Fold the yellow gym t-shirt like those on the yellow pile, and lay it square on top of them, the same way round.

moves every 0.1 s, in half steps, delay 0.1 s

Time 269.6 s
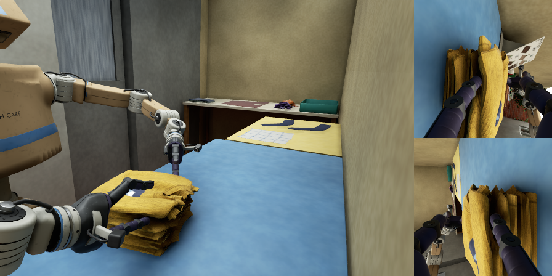C515 R464567361551534579482594471059t500442646i500518657e370523308 L476570418513534407505406467051t500558646i500491655e424530521

R479504471 L492506536
R479504471 L492506536
R484502482 L494502523
R492498494
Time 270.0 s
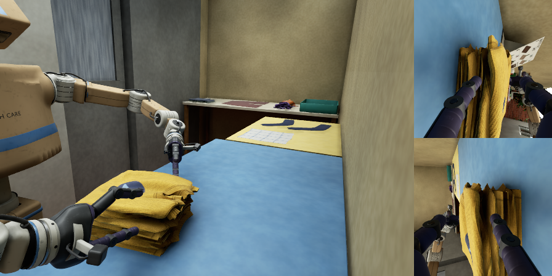C515 R461568356551534579482594471059t500442646i500518657e367524305 L475571424513534407505406467051t500558646i500491655e422530525

hold
hold
R496492499 L497492503
R495486497502500499500 L497484505
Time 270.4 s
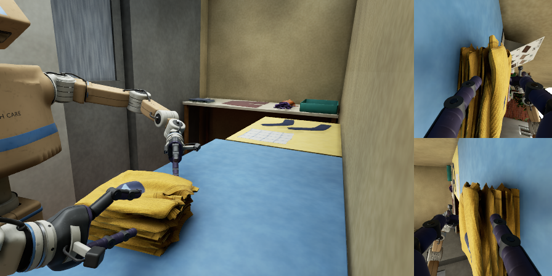C515 R460568355551534579482594471059t500442646i500518657e367523305 L475571424512534407505406467051t500558646i500491655e422530526

R496474493503500497500 L500474506498500499500
R496464493503500497500 L502464508
R496456495505500496500 L504456505496500499500
R498452501507500496500 L502452501496500499500
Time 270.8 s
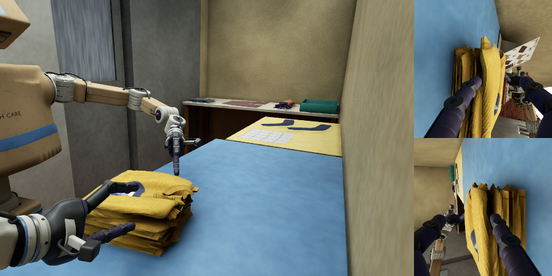C515 R460562354551531580484595474059t500442646i500518657e365521303 L476565425513532406505405469051t500558646i500491655e422528527

R505454511507500496500 L503452489496500499500
R511456524507500496500 L505452474496500499500
R519462536507500496500 L506460457496500499500
R523472543509500495500 L504470449496500499500
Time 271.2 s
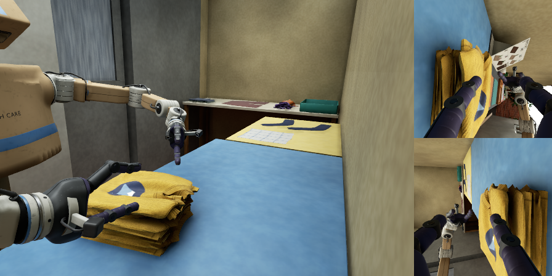C515 R463553358552525581486597479059t500442646i500518657e366520304 L477556421513529405504404471051t500558646i500491655e423525525

R525484549507500496500 L503484447
R524494547503500497500 L504492449498500499500
R525496549503500497500 L502496445
R526498551 L504498443498500499500
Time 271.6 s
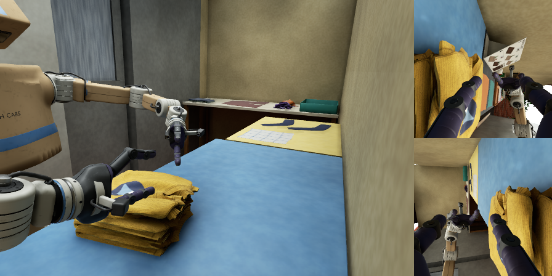C515 R469552368552521583489598482059t500442646i500518657e372522310 L478554409512527405504404473051t500558646i500491655e427526516

R523498549 L502498445
R519498544501500498500 L500498452
R514496533 L500496465
R509496524 L498496473
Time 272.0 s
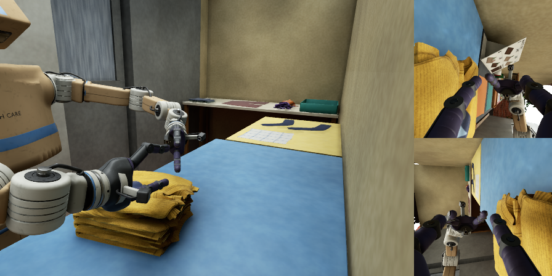C515 R474552377552520583490598483059t500442646i500518657e377524317 L479554399512526404503404474051t500558646i500491655e429527507

R504496513502502499500 L498498486
L496498495
hold
hold
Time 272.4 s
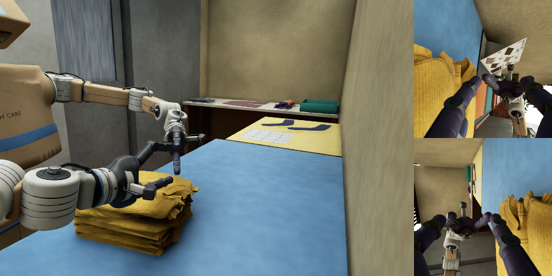C515 R475552378553519583490598484059t500442646i500518657e378525318 L479554397513526404503404474051t500558646i500491655e429527506

hold
hold
hold
R494498502 L499496502
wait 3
L496498501
R498502501 L496504499
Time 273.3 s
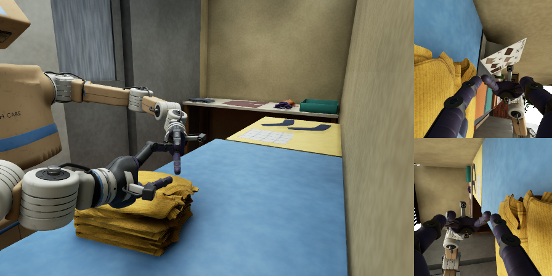C515 R475552378553519583490598484059t500442646i500518657e378525317 L479554397513526404503404474051t500558646i500491655e429527506

R498506501 L496508499
R496510501 L496510499498500501500
R496510501 L496508501
R496510501 L498508501
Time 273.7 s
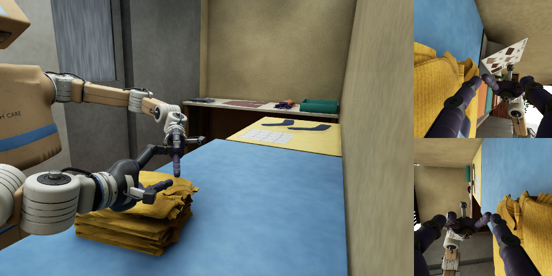C515 R475554378553519583490598484059t500442646i500518657e378526318 L479556397512526404504403475051t500558646i500491655e429528506

R496508501 L498508501499500498500
R498508499 L496510499
R498508499 L496510499
R496508499 L496508501
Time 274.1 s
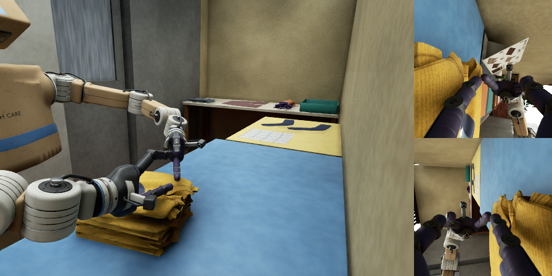C515 R475557378553519583490598484059t500442646i500518657e378528319 L479559397513525404503403475051t500558646i500491655e429530505

R496508501 L496508501
R496508501 L496508501
R496508499 L496508501
R495508497 L496508501
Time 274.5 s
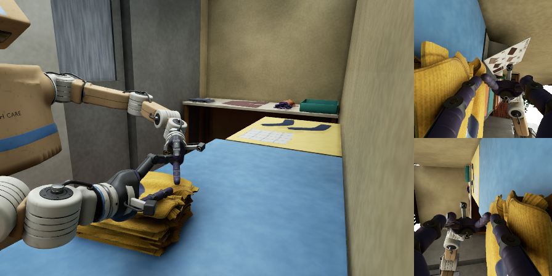C515 R475559378553519583490598484059t500442646i500518657e378529319 L479561397513525404503403475051t500558646i500491655e429531505

R495508497 L496510501
R496508499 L497510503
R495508497 L497510505
R495508497 L497508505
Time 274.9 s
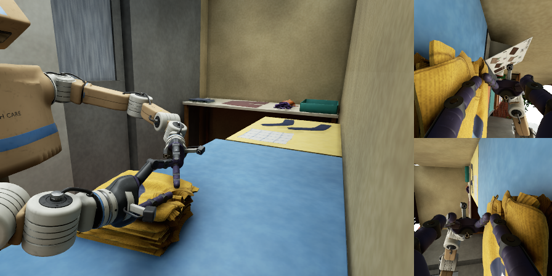C515 R475562378553519583490598484059t500442646i500518657e378530320 L479564398513525404503403475051t500558646i500491655e428532505

R494506495 L497508503
R494506495 L497508503
R494506495 L497508505
R493508496 L497508505
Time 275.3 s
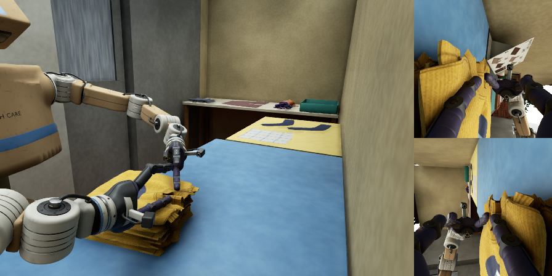C515 R474564376553519583490598484059t500442646i500518657e378532320 L479566399513525404503403475051t500558646i500491655e428533505

R493506498 L497506505
hold
hold
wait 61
R496490499 L498490501
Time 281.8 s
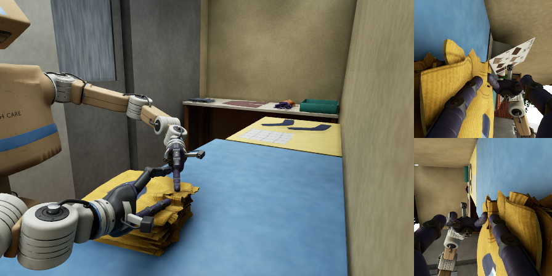C515 R474565376553519583490598484058t500442646i500516657e378532320 L479567399513525404503403475049t500558646i500492655e428534505

R496480499 L496480501
R494468502 L496468501
R492460502 L494460502
R486456502 L491456505
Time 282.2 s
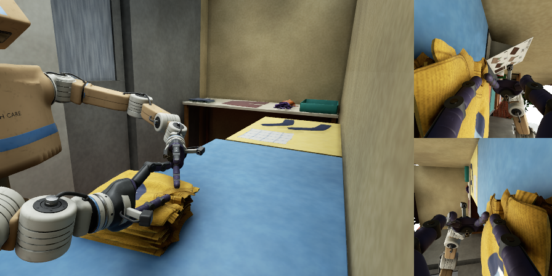C515 R473560376553519583490598484059t500442646i500518657e377529317 L478562399513525404503403475051t500558646i500491655e428531507

R478458504500498500500 L483456505
R465464508 L467462508
R471478507 L471476507
R484490503 L484492503
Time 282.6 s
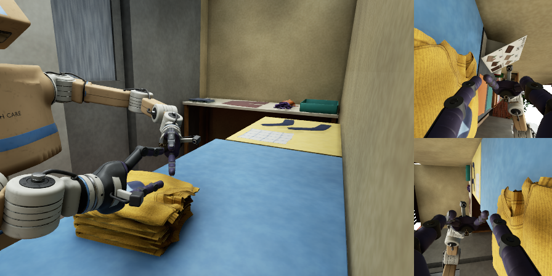C515 R468553377553519583490598484059t500442646i500518657e373525312 L474555401513525404503403475051t500558646i500491655e428528512

hold
R498498501
hold
R496496501
R488496503 L488496502
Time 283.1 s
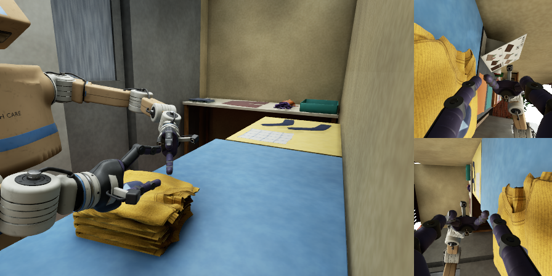C515 R468553377552519583490598484059t500442646i500518657e373524311 L474555400513525404503403475051t500558646i500491655e428528512

R475496507 L474496504
R467498508 L464498506
R465498510 L462498507
R465500510 L464498506
